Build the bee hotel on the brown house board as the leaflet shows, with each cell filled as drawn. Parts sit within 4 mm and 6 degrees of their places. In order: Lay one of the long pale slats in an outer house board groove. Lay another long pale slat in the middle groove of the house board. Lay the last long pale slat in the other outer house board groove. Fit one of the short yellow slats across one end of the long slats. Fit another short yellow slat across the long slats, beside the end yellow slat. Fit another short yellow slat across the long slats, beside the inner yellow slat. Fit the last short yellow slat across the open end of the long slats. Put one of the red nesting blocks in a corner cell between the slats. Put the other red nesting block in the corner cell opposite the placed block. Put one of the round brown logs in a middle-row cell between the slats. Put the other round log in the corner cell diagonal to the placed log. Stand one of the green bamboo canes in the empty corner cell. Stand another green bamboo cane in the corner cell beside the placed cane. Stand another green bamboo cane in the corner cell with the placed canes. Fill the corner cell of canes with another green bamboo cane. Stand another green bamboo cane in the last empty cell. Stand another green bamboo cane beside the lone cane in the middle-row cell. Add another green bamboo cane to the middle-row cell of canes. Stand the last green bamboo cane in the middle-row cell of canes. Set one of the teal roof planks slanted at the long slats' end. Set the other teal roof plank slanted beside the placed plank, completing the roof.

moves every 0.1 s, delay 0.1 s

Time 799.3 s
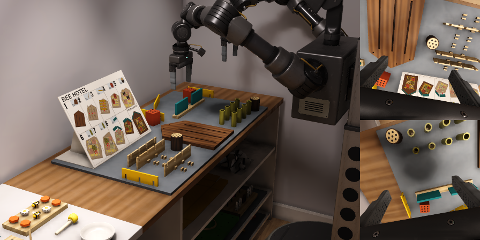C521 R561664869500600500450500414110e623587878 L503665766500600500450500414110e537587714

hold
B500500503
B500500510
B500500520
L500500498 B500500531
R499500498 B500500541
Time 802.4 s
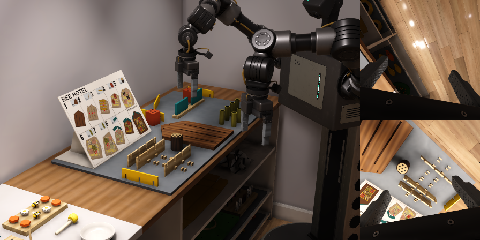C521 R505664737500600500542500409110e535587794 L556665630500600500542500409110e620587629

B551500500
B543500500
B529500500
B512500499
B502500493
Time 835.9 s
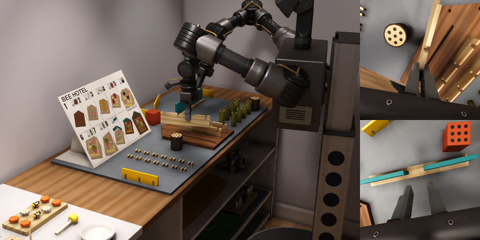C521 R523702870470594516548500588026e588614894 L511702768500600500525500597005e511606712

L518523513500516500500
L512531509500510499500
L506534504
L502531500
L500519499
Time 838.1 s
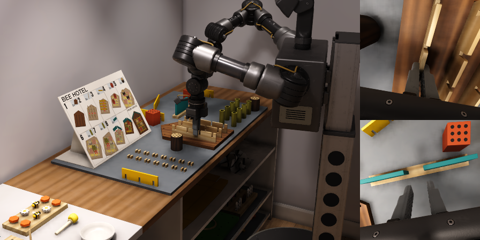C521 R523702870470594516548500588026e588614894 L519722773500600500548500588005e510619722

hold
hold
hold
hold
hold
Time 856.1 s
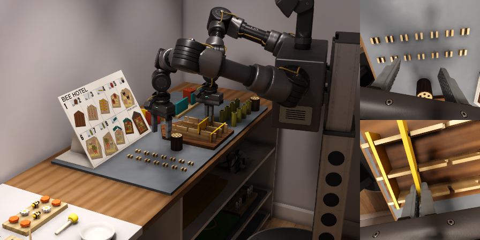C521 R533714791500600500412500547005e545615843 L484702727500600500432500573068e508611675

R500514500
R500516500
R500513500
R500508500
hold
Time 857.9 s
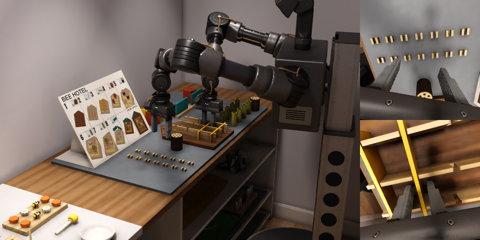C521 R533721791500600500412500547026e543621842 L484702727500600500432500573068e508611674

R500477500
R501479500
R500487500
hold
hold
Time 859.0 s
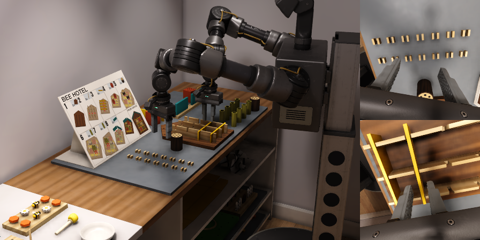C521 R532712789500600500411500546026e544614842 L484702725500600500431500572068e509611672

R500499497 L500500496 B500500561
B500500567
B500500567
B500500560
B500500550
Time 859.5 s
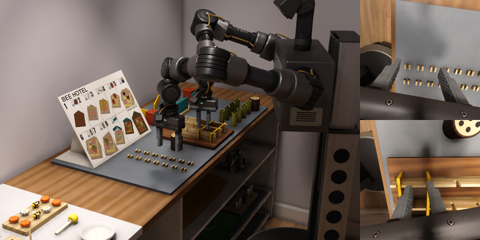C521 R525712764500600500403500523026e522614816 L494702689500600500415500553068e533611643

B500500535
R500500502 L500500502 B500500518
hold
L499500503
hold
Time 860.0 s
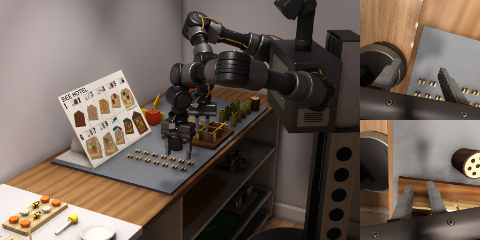C521 R524712754500600500401500514026e518614808 L500703677500600500411500546068e540611637

hold
hold
R495500507500504500500
R490500515500509500500
R484499524500515500500
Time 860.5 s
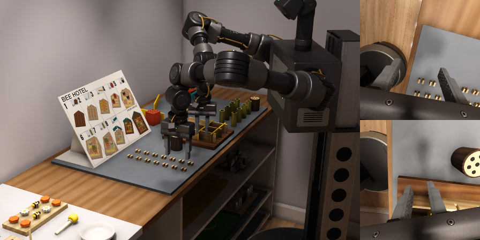C521 R524712755500600500401500516026e518614810 L499703678500600500411500546068e540611637

R481499528500518500500
R478499531500520500500
R478499531500520500500
R478499532500520500500
R478499532500520500500
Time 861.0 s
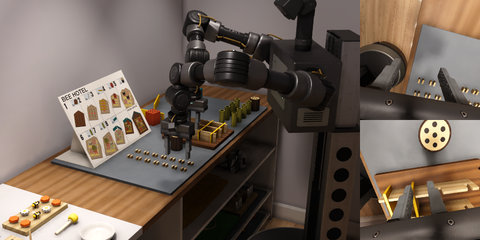C521 R514712769500600500410500544026e519616824 L499703678500600500411500546068e540611637

R478499532500520500500
R479499531500519500500
R478499531500520500500e506501522
R478499531501520500500e507498522
R478499531501519501500
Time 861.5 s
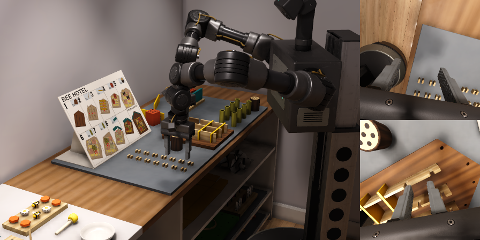C521 R503712785501600500431501572026e521617838 L499702678500600500411500546068e540611637

R478499532500520501500
R478499531500520500500
R478499531500520500500
R478499531501520500500
R478499531500519500500
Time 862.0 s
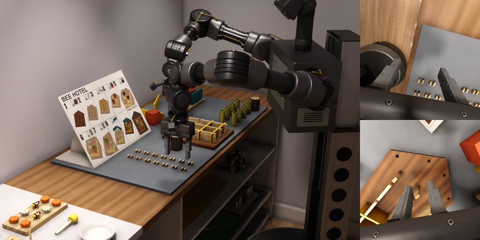C521 R493711800500600500459500591026e524618847 L499702678500600500411500546068e540611637

R479499531500519500500
R478499532500520501500
R478499532501520501500
R478499532501520500500
R479499530500519500500
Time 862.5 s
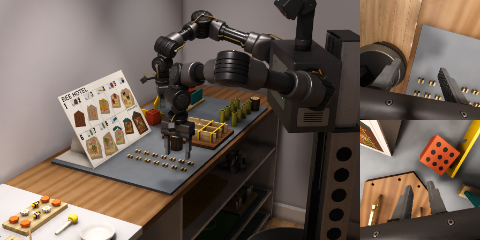C521 R482711816500600500492500600026e526621853 L499702678500600500411500546068e540611637

R478499530500520500500
R478499531500520501500
R478499531501520501500
R479499531501519500500
R479499529500518500500
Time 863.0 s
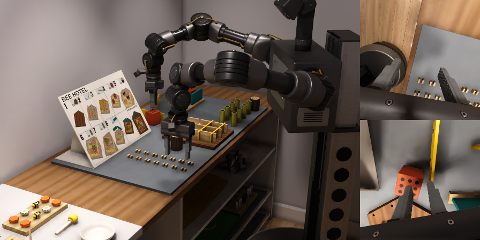C521 R471710832500600500526500597026e526624854 L499702678500600500411500546068e540611637

R483505523500515500500 L500500500
R488510517500511500500
R494509509
R498504504501502501500
hold
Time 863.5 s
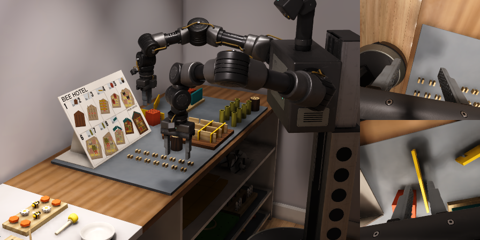C521 R464713842501600499547500588026e523629849 L499703678500600500411500546068e540611637

hold
hold
R496506502
R492513503
R492519503
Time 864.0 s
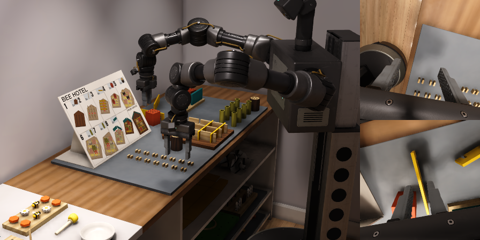C521 R463714843500600500548500588026e523629849 L499702678500600500411500546068e540611637

R495521502
R498521501
R500519501
R500512500
hold
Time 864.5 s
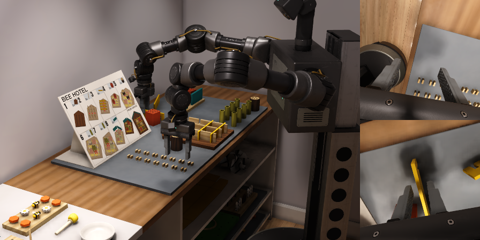C521 R461723844500600500547500588026e520636846 L499702678500600500411500546068e540611637

hold
hold
hold
R500500500500500500474
hold
hold
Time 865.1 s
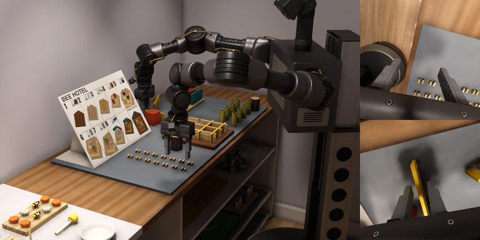C521 R461725844500600500547500588019e520637846 L499702678500600500411500546068e540611637

hold
hold
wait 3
R500487500
R500473500500499500500
R502457497500498500500e505470502
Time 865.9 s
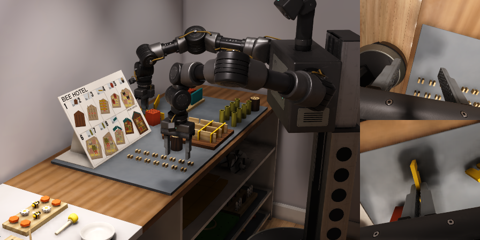C521 R461724844500600500547500588005e520636846 L499703678500600500411500546068e540611637

R507451493500495499500e508464503
R514458486500489500500e511464509
R520472479500484500500e512473513
R523487475500481499500
R523495474499480499500
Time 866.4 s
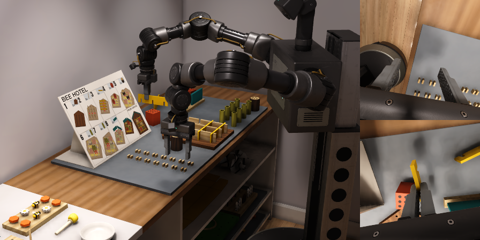C521 R465704838499600501535500594005e525621850 L499703678500600500411500546068e540611637

R524500474499480499500
R524500474499480500500
R524500474500480500500
R524500474500480500500
R523500475500481500500
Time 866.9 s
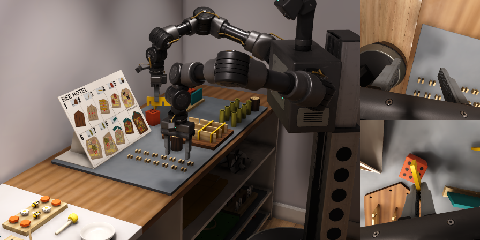C521 R477703825500600500501500600005e528617855 L499702678500600500411500546068e540611637

R523500475499481499500
R524500474499480499500
R524500474500480500500
R524500474500480500500
R524500474500480500500e498493491
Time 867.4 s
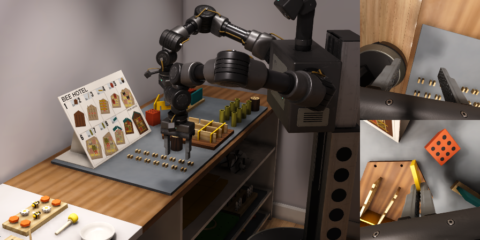C521 R489703813500600500468500595005e529615855 L499702678500600500411500546068e540611637

R523500474500480500500e498492490
R524500474500480500500
R524500474499481499500
R524500474500480499500
R524500474500480500500
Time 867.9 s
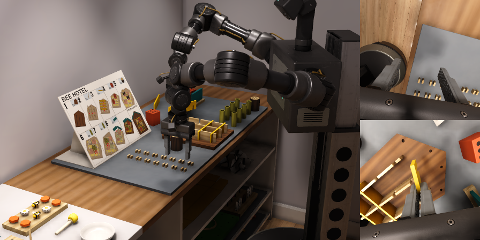C521 R500703800499600500437500578005e528612850 L499703678500600500411500546068e540611637

R523500474500480500500
R524501474499481500500
R522504476500482499500
R515513484500487499500
R508521492500493500500
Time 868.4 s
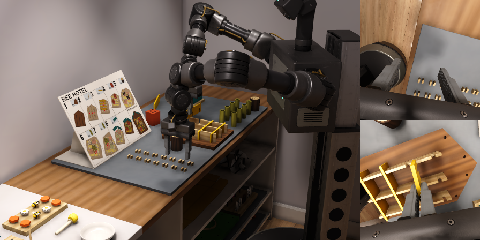C521 R512704787499600500415500553005e525610842 L499702678500600500411500546068e540611637

R503518498
hold
hold
hold
hold
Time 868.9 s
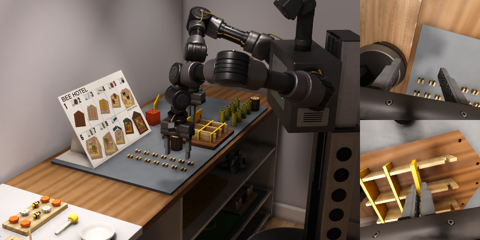C521 R514710785499600500412500548005e523614840 L499702678500600500411500546068e540611637

R499508500e498502497
R499516500
R500517500
R500514500
R500514500
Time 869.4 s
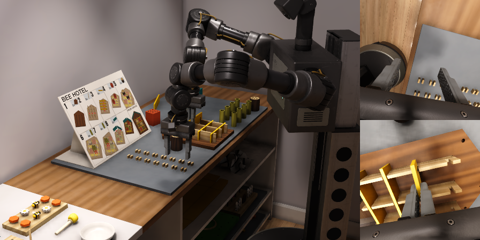C521 R514715785500600500412500548005e521617838 L499703678500600500411500546068e540611637

R500516500
R500512500
R500507500
R500503500
hold
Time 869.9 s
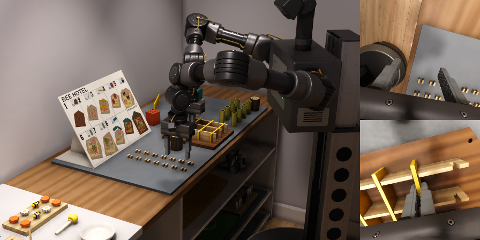C521 R514721785499600500412500548005e520621838 L499703678500600500411500546068e540611637

hold
R500500500500500500521
hold
R500499500
hold
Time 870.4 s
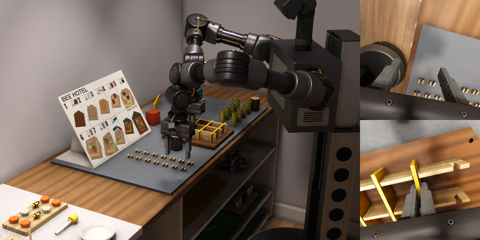C521 R514721785499600500412500548019e520622838 L499702678500600500411500546068e540611637

hold
hold
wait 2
R500488500
R500474501
R498460505500499500500
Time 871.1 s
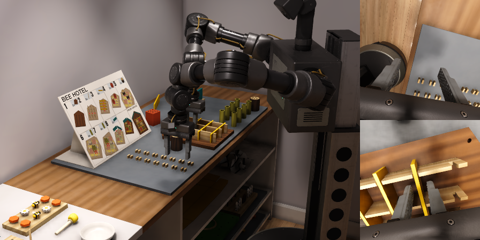C521 R513718785499600500412500548026e520621838 L499703678500600500411500546068e540611637

R495456513
R487466529500497500500e519477526
R481483543500495500500e519489535
R477498552500494499500e517501537
R476504554500494499500e516506535
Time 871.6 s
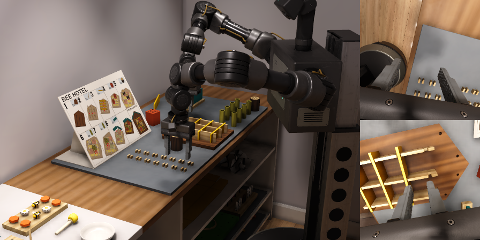C521 R508703797499600500410500543026e528610848 L499702678500600500411500546068e540611637

R476507554500494500500
R477507553501494500500
R477506553501494500500
R477506552501494500500
R477507553500494501500
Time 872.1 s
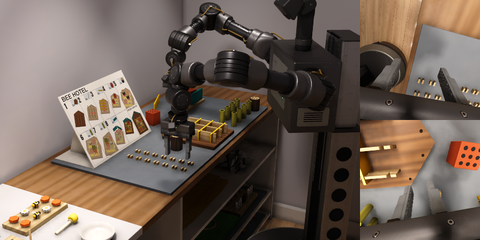C521 R496706824501600500406501534026e535614864 L499702678500600500411500546068e540611637

R477507553500494501500
R477507553501494501500
R476507552501494500500e501513507
R476507553501494500500e498512503
R476506553500494500500
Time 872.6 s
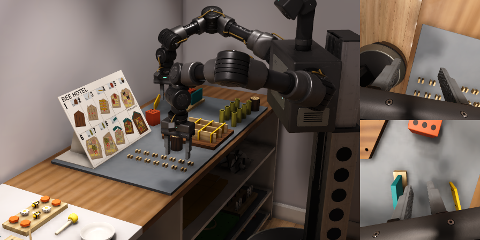C521 R485710850500600499403500524026e539619871 L499702678500600500411500546068e540611637

R476506552501494501500
R477506550501494501500e488515491
R481505543501495500500e486517488
R485504534500496500500
R491502518
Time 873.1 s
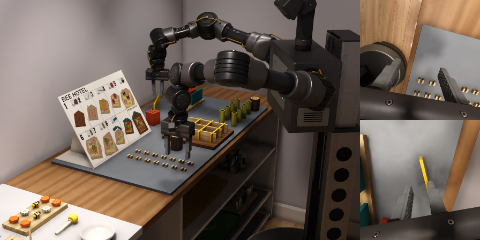C521 R474713875500600500401500515026e535625868 L499702678500600500411500546068e540611637

R496500507
hold
hold
hold
R499507495
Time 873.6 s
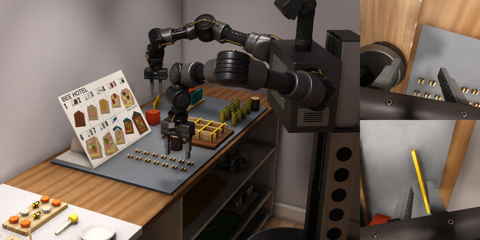C521 R473713878500600500401500513026e532627866 L499702678500600500411500546068e540611637

R498514490
R498520489
R499521493500499500500
R500522497
R500520499
